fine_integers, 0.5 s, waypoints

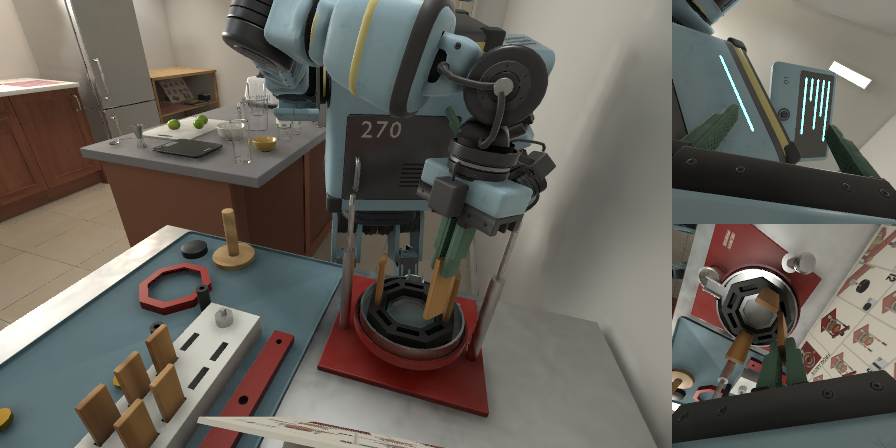R 527 -45 1090, 5 -10 -99, 90 43 0, 7. L 193 113 1235, -18 -58 79, 57 59 56, 110. Base. Camera 850 -213 1337, -86 7 -50, 7 100 3
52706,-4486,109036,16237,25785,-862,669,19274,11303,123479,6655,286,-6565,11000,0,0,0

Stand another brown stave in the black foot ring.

52734,-3659,106908,16464,25646,-874,0,19310,11262,123401,6659,307,-6569,11000,-7,-18,-3
